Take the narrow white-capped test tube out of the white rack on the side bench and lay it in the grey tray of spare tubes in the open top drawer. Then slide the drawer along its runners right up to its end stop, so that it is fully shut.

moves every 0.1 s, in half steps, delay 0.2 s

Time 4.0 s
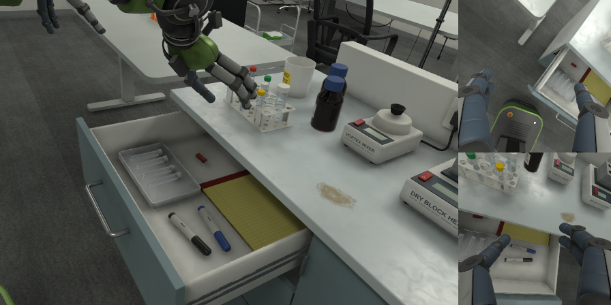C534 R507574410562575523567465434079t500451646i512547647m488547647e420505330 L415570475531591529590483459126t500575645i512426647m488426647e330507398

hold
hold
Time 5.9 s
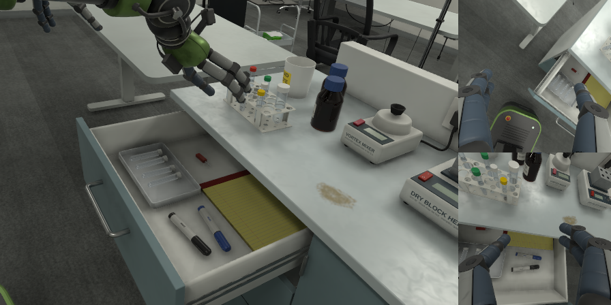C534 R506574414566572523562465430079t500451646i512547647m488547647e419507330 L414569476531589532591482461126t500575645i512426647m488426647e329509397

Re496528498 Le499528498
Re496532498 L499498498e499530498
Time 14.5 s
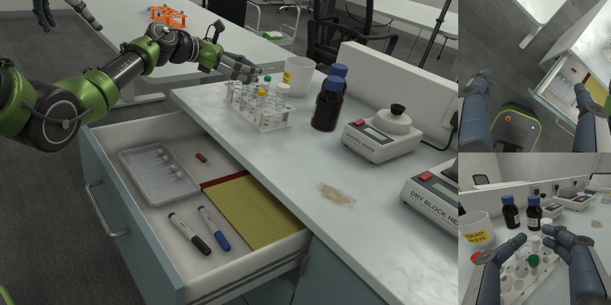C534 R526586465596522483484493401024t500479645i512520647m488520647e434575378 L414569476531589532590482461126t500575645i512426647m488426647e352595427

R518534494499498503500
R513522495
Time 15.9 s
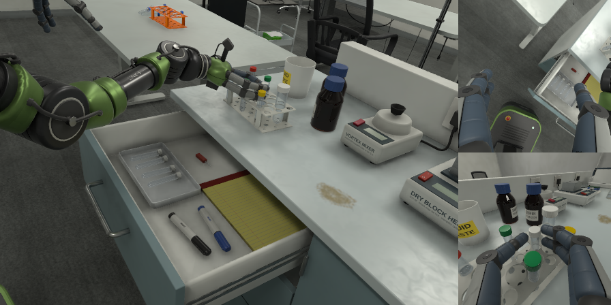C534 R530594465596523484485493401016t500483645i512517647m488516647e436574379 L414569476531589532590482461126t500575645i512426647m488426647e352595427

Rt500499500i500499500m500495500
Rt500501499i500498499m500499499
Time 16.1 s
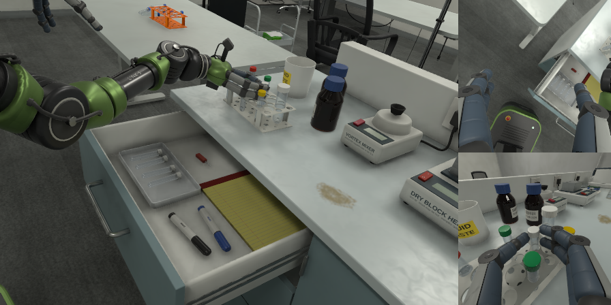C534 R530593465596523484485493401012t500485646i512515647m488513647e436574379 L414569476531589532590482461126t500575645i512426647m488426647e352595427

Rt500505498i500495498m500497499
Rt500510497i500493498m500495498
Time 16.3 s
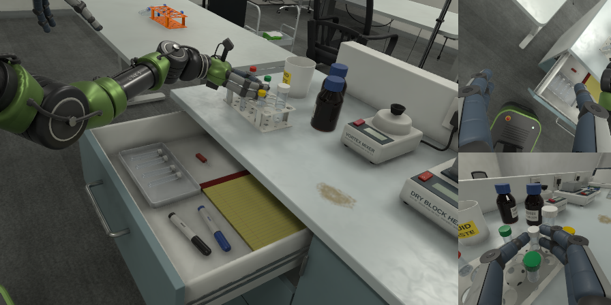C534 R530593465596523484485493401013t500484646i512515647m488512647e436574379 L414569476531589532590482461126t500575645i512426647m488426647e352595427

Rt500512496i500492497m500493498
R501486497t500510496i500491497m500493497
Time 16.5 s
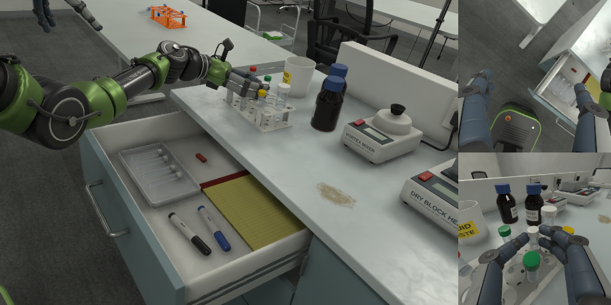C534 R530593465596523484485493401012t500485645i512515647m488512647e436574379 L414569476531589532590482461126t500575645i512426647m488426647e352595427

R500464496
R500440496
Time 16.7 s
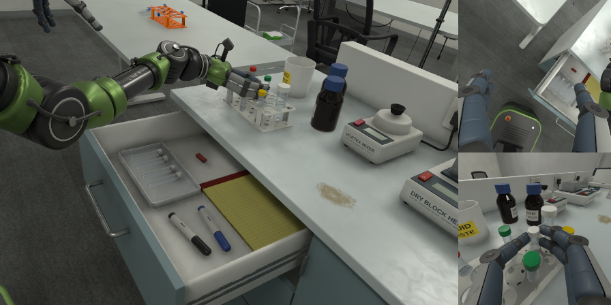C534 R530593465596523484485493401010t500486645i512515647m488513647e436574379 L414569476531589532590482461126t500575645i512426647m488426647e352595427

R498420497
R497400495499498503500
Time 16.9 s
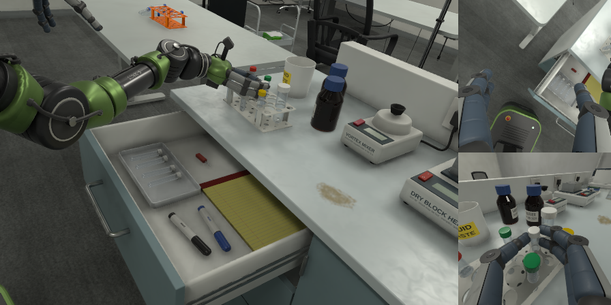C534 R530591465596523484485493401010t500486645i512515647m488512646e436574378 L414569476531589532590482461126t500575645i512426647m488426647e352595427

R492380491500496507500
R477380476498492517500
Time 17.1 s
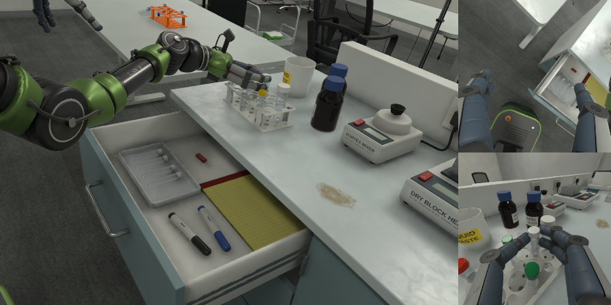C534 R530585465596523484485493401010t500486645i512515647m488512646e436574378 L414569476531589532590482461126t500575645i512426647m488426647e352595427

R452402456496488530500
R427436438493482539500
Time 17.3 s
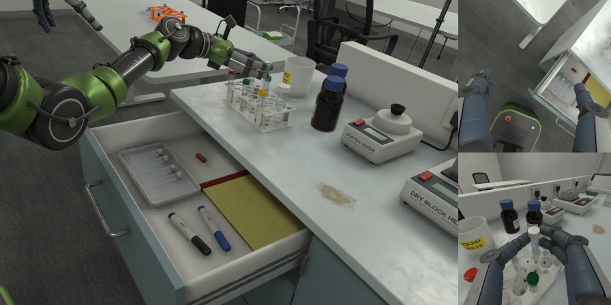C534 R530575464596525485486492401010t500486645i512514647m488512646e436574378 L414569476531589532590482461126t500575645i512426647m488426647e352595427

R412466428491480544500
R408492424492478546500
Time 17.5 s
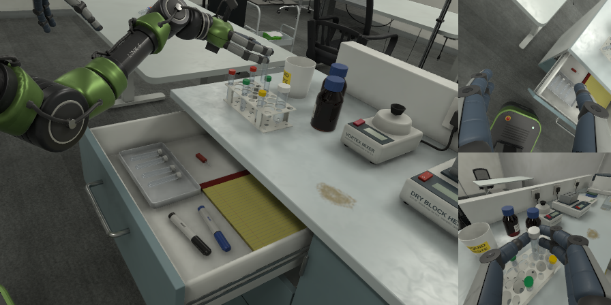C534 R526568461594532488490491401010t500486645i512514647m488513646e435577376 L414569476531589532590482461126t500575645i512426647m488426647e352595427

R410512425492478546500
R416532426493480548500
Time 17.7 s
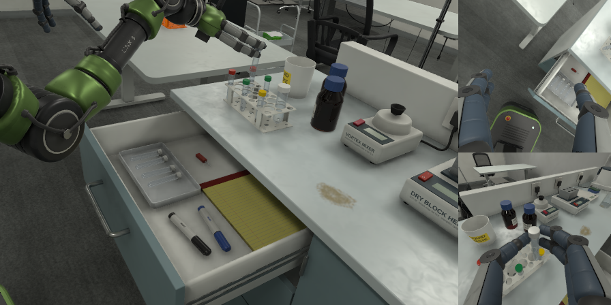C534 R519565455590543492497488401010t500486645i512514647m488513646e434580373 L414569476531589532590482461126t500575645i512426647m488426647e352595427

R422548429491480549500
R426560432491480549500
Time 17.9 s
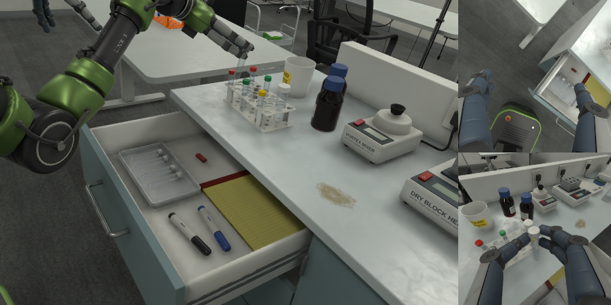C534 R512567450584554497506486401010t500486645i512514647m488513646e433583369 L414569476531589532590482461126t500575645i512426647m488426647e352595427

R427566434491480549500
R428570435491480549500
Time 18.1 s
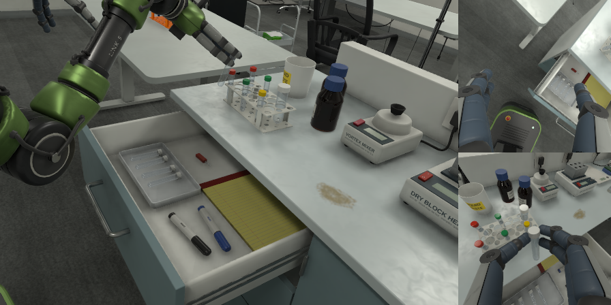C534 R505571444576564500513485402010t500486645i512514647m488513646e432585366 L414569476531589532590482461126t500575645i512426647m488426647e352595427

R429572437491482549500
R433576440490482550500
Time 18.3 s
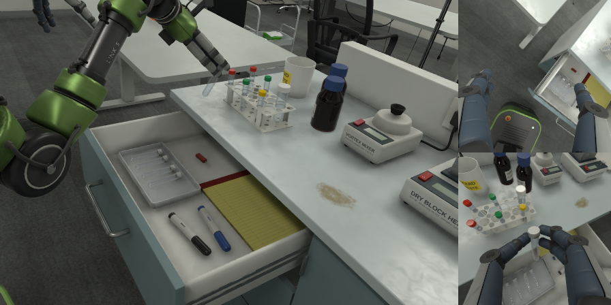C534 R499576440568574503521485403010t500486645i512514647m488513646e432588362 L414569476531589532590482461126t500575645i512426647m488426647e352595427

R439580443490480550500
R449586451491480549500
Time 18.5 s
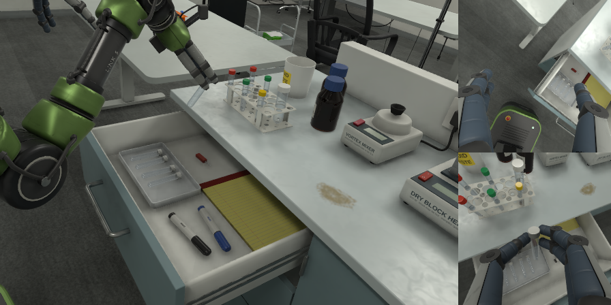C534 R493582435557582505528486405010t500486645i512514647m488513646e432590358 L414569476531589532590482461126t500575645i512426647m488426647e352595427

R462596462491480549500
R477608476491480549500
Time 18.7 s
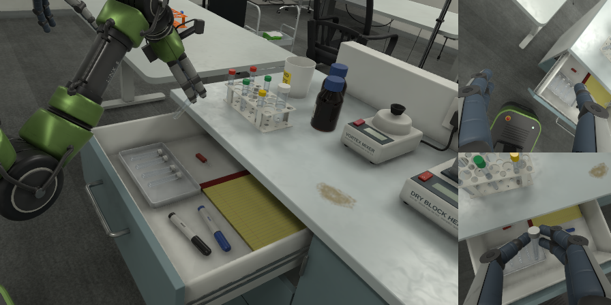C534 R488589431546589506535488407010t500486645i512514647m488513646e432591354 L414569476531589532590482461126t500575645i512426647m488426647e352595427

R493620488491480549500
R502626496493482543500
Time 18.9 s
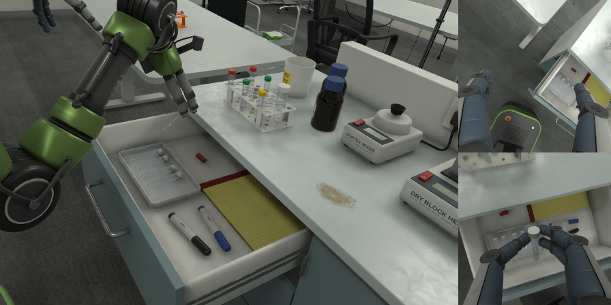C534 R485596428533594506542491410010t500486645i512514647m488513646e432592352 L414569476531589532590482461126t500575645i512426647m488426647e352595427

R504628500495486535500
R504616500498490524500
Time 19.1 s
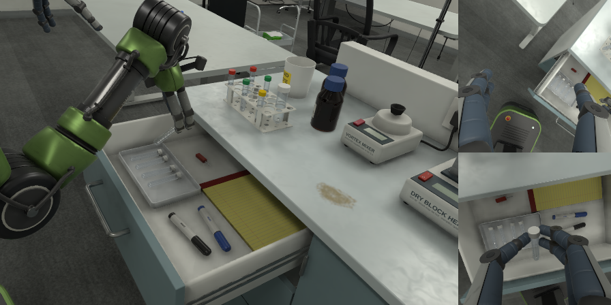C534 R484606427520598504548494412010t500486645i512514647m488513646e434592350 L414569476531589532590482461126t500575645i512426647m488426647e352595427

R502592499498492517500
R501562497
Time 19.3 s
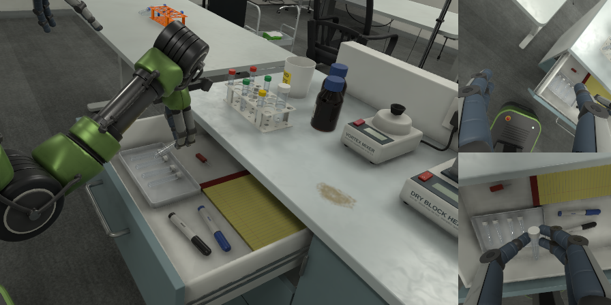C534 R485617427510599503552498415010t500486645i512514647m488513646e435592350 L414569476531589532591482461126t500575645i512426647m488426647e352595427

R499536498
R499518498
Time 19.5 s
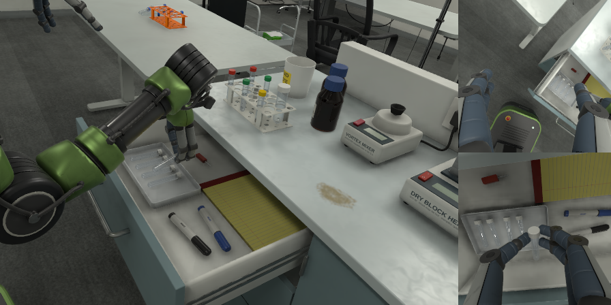C534 R485624427506600503554500416010t500486645i512514647m488513646e435593349 L414569476531589532590482461126t500575645i512426647m488426647e352595427

hold
hold
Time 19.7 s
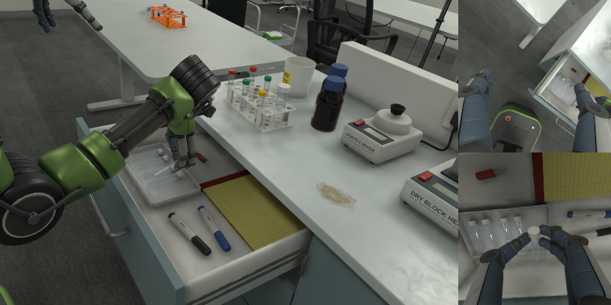C534 R485627427505600503554500416010t500486645i512514647m488513646e435593349 L414569476531589532590482461126t500575645i512426647m488426647e352595427

hold
R500514500t500508497
